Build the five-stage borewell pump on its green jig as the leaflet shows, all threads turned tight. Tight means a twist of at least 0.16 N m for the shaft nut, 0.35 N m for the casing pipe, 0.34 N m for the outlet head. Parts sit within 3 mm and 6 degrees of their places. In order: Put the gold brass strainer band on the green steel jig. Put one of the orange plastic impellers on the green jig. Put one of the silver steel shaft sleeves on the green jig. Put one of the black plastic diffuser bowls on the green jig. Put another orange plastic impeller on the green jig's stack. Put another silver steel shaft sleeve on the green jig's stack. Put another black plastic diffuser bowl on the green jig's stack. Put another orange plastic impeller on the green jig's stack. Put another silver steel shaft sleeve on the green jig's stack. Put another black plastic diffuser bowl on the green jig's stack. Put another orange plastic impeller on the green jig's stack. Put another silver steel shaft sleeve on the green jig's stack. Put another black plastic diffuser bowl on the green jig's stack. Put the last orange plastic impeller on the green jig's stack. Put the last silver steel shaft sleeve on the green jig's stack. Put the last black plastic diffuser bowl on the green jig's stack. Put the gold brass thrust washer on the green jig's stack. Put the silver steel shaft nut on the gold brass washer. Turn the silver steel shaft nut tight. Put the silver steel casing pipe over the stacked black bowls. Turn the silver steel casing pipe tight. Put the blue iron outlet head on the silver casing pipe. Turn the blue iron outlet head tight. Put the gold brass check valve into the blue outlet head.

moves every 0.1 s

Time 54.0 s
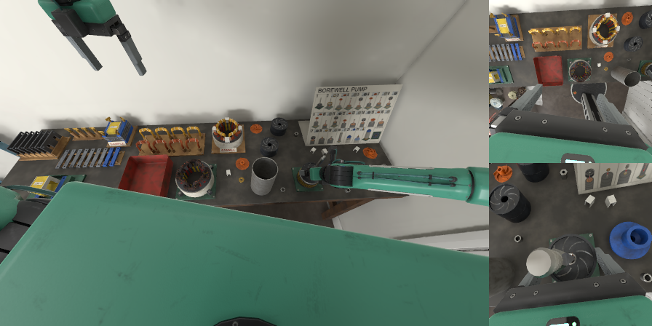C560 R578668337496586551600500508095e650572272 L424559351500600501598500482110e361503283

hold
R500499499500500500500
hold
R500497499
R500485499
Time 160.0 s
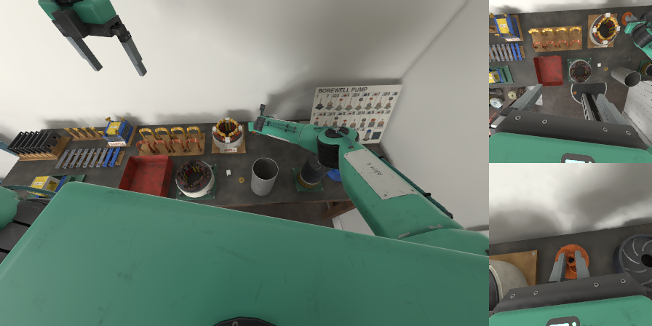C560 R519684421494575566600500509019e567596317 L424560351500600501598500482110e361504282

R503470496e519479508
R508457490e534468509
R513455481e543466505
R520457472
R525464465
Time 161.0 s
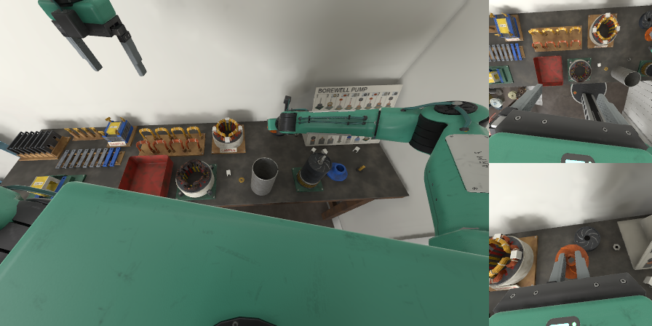C560 R539651393494574567600500509019e613570311 L424559351500600501598500482110e361504282

R531477457
R531477458
R530477458
R530476458
R530477458
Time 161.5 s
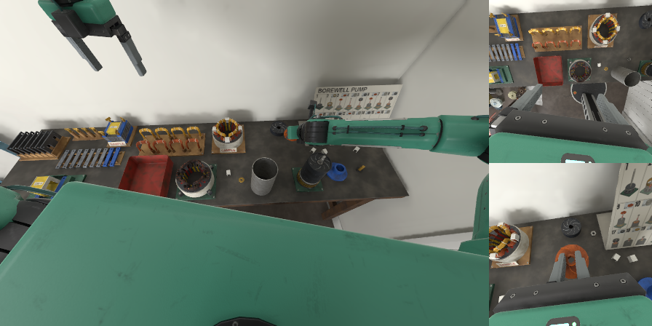C560 R555637370494574567600500509019e634561296 L424559351500600501598500482110e360504282

R531477458e533483464
R531477458e533483460
R530477458e531486457
R529478459e529487453 Le501497502
R529482460e526490452
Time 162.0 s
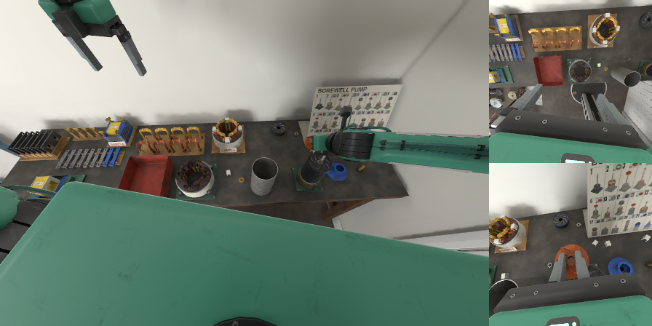C560 R571626348494574567600499509019e651554274 L424559351500600501598500482110e360504283

R527487462500500501500
R521498470
R514508480
R507511490
R502508497
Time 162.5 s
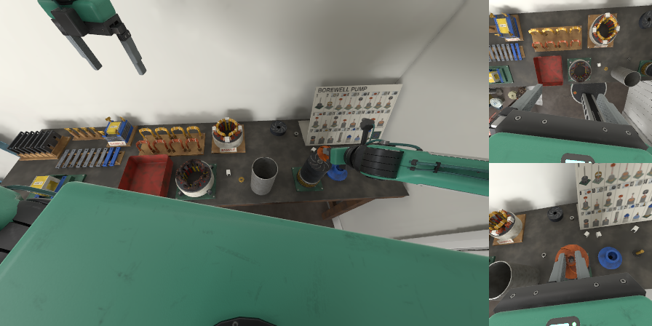C560 R579626337493574567600500509019e658554257 L424559351500600501598500482110e360503283

R500505499
R500503499
hold
hold
hold
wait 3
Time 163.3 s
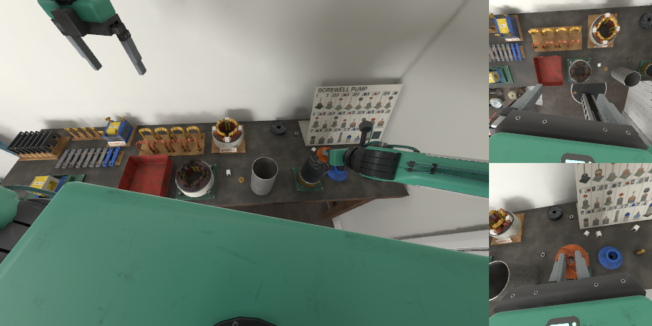C560 R579628337494574567600500509019e658555257 L424559351500600501598500482110e361503283

R499499499
hold
R499500499
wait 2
R500499499
R500500499
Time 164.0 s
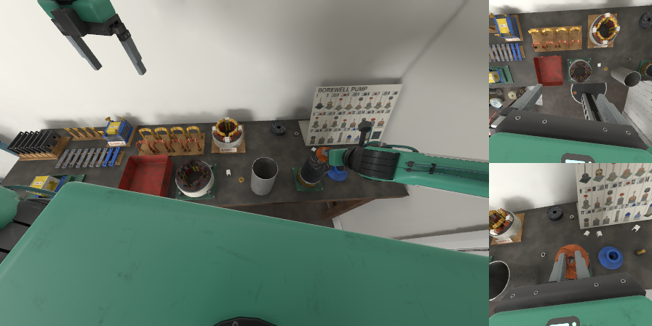C560 R579628337494574567600500509019e658555257 L424559351500600501598500482110e361503283

R500502500
R500504500
R500505499
R500505499
R500505499
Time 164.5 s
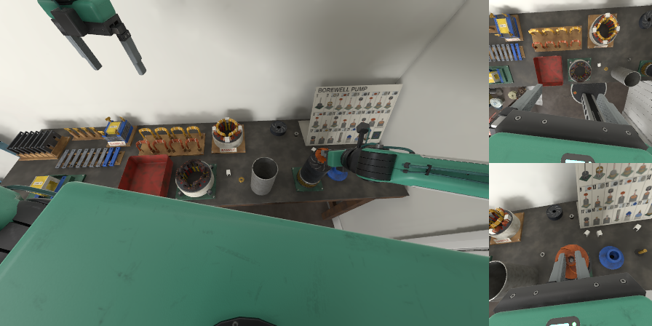C560 R579630338494574567600500509019e658556258 L424559351500600501598500482110e361503283

R500505499
R500505499
R500505499
R499505499
R499505499
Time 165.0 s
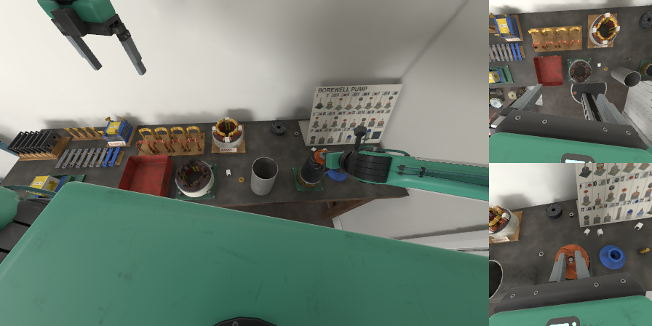C560 R579633338494574567600500509019e657557259 L424559351500600501598500482110e361503283

R500505499
R500505499
R500506499
R500505499
hold
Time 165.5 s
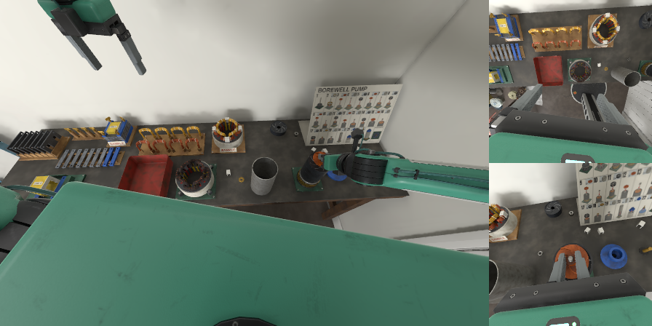C560 R578636338494574567600500509019e657559260 L424559351500600501598500482110e360503283

hold
R500500499
R500505499
R500510499
R500510499
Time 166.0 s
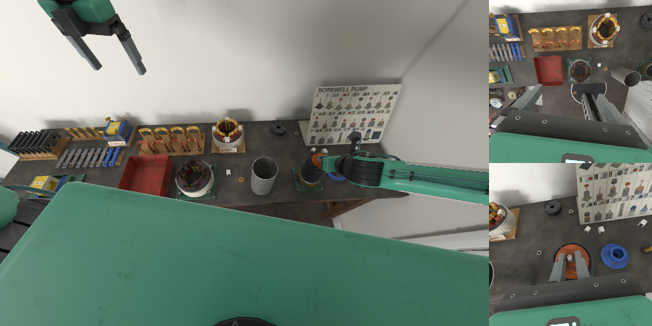C560 R579639338494574567600500509019e657560260 L424559351500600501598500482110e361503283

R500507499
hold
hold
hold
R500499499500500500511
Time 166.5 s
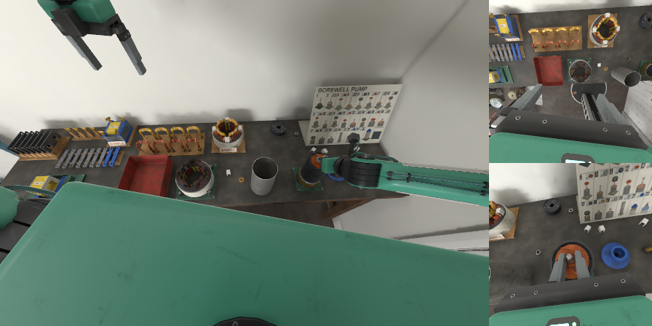C560 R579641338494574567600500509020e657561261 L424559351500600501598500482110e361503283

hold
hold
hold
R500497499500500500506
R500486499
R499473499e500484499
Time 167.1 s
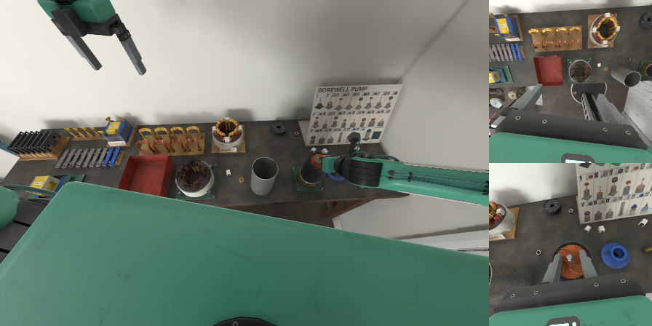C560 R578639338494574567600500509036e657560260 L424559351500600501598500482110e360503283

R492463502500503500500
R483463507499505499500
R472484512496506499500
R464509516492507500500
R462527515487507500500
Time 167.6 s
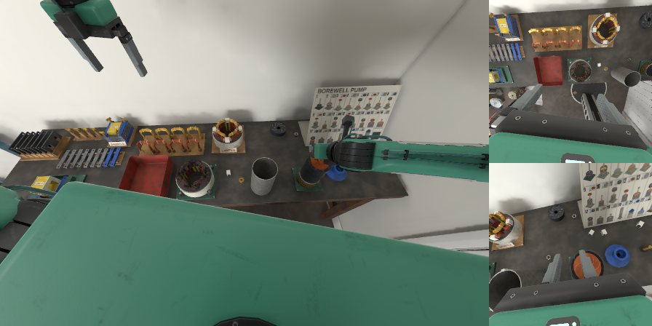C560 R568630343499578562600500501036e650556276 L424560351500600501598500482110e361504283

R464531514485507500500
R465532512483507500500
R466532511483506501500e459509544
R467534511483506502500
R468536512483507502500
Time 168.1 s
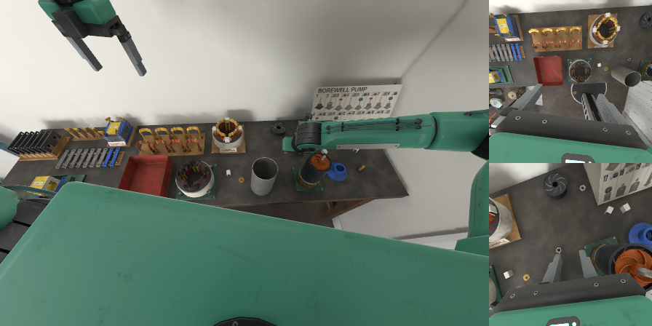C560 R549647350504593535599500488036e628561302 L424559351500600501598500482110e361504282

R472538510483507503500
R477541508484506503500
R485542504485506503500
R490541501486505503500
R495534500490504503500
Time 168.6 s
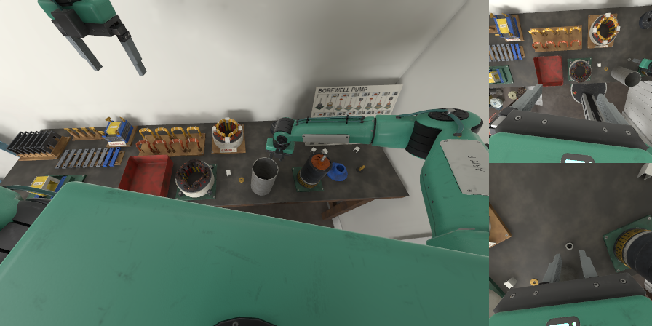C560 R538669354502600506597499477036e612575311 L424559351500600501598500482110e361504282

R499527499494503502500
R501517499
R501510499
R500504499
R501502499500500500500
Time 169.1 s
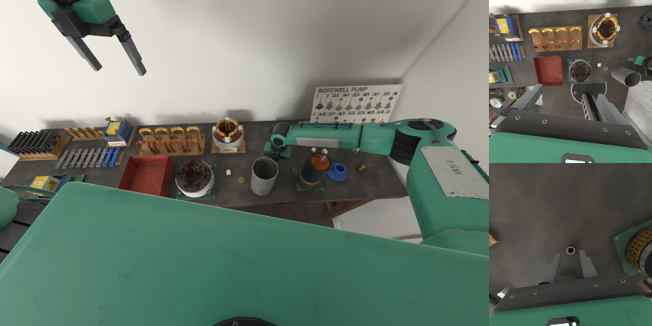C560 R537678354500600500597500474036e609582311 L424559351500600501598500482110e361504282

hold
hold
hold
hold
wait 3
R501507499
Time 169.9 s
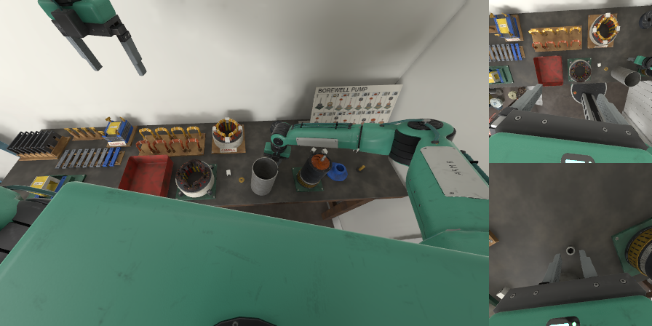C560 R537678354500600500597500474036e609582311 L424559351500600501598500482110e361504282

R501516498e493508501
R501519498
R501515499
R501510499
R501506499
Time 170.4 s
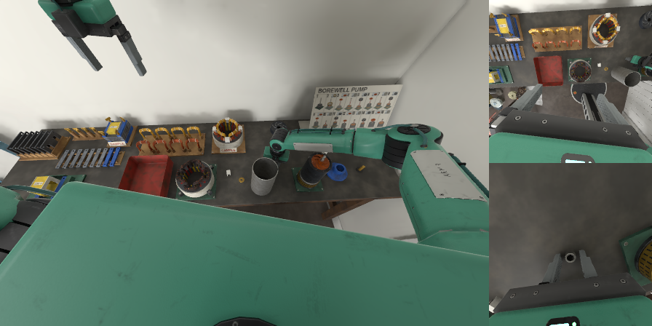C560 R538686354500600500597500475036e607586310 L424559351500600501598500482110e361504282

hold
hold
R501499499500500500475
hold
hold
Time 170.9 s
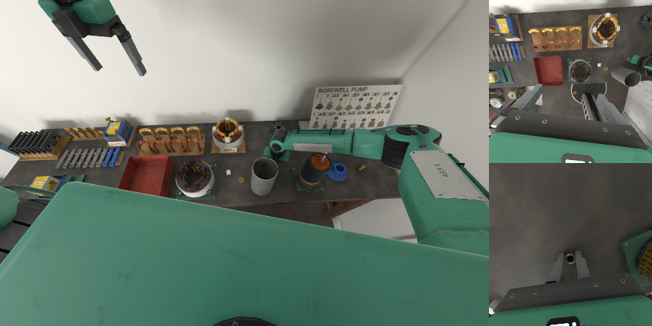C560 R538687354500600500597500474020e606586310 L424559351500600501598500482110e361504282

hold
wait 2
R500485499
R500469499500499500500
R502454499500497500500
R504448498500494501500e515468501
